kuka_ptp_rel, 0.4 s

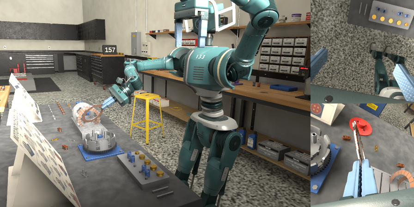R joints 82 41 -100 116 17 -73 53, 561 -135 1050, 86 0 -51, 33 -77 55, 2. L joints -22 137 35 68 130 -108 8, 435 408 1360, 0 0 -100, 0 -100 0, 110. Torso joints 477. Base. Camera 878 1043 1355, -45 -86 -23, -89 46 1

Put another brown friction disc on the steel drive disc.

R: PTP_REL {A1 1.86, A2 -12.91, A3 -8.89, A4 -4.84, A5 -9.37, A6 -6.98, A7 -10.13}
R: GRIP(0.1)
